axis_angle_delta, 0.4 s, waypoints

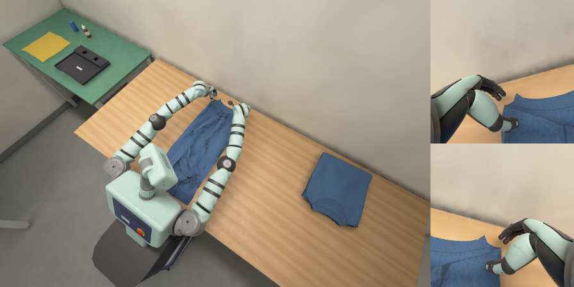R 852 -103 59, 8 33 -94, 92 -39 -6, 46, tips 13 10 104, 18 69 105, 3 69 106. L 852 99 58, 8 -33 -94, -92 -39 6, 46, tips 12 -10 104, 18 -68 105, 3 -69 105. Base. Camera 189 -335 1048, 36 23 -90, 55 -83 1

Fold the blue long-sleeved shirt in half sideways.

right position: 0.7 0.1 -0.7; rotation: 0.19 -0.56 -0.81 0.8; gripper: 4.6; thumb: 0.0 0.0 0.0; index: 0.0 0.0 0.0; middle: 0.0 0.0 0.0
left position: 0.7 -0.1 -0.7; rotation: -0.43 -0.30 0.85 0.9; thumb: 0.0 0.0 0.0; index: 0.0 0.0 0.0; middle: 0.0 0.0 0.0
base: 0.0 0.0 0.0
